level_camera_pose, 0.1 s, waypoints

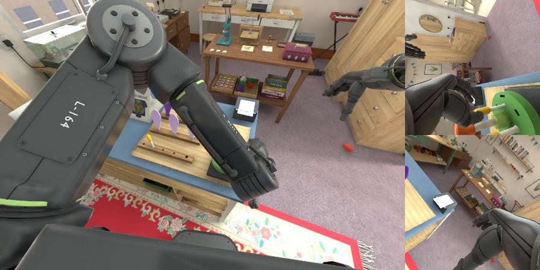R 356 257 307, 0 100 0, 12 0 99, 81, tips 13 -10 103, 18 89 104, 3 90 105, -11 90 102, -24 88 86. L 134 402 242, -28 76 58, -90 1 -44, 24, tips 12 -21 104, 20 -57 105, 5 -58 106, -8 -34 53, -18 -33 48. Base. Head 7 52. Camera 588, 0 79 62, 100 0 0
R589564327500600500512500599081t500500500i500500500m500500500r500500500l500500500 L534600310472576558410501456024t500500500i500500500m500500500r500500500l500500500 B500500500 E500500

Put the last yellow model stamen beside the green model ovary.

L529588308472577558410501456026t500502500i500499500m500499500r500500502l501500502 B500499500 E499500
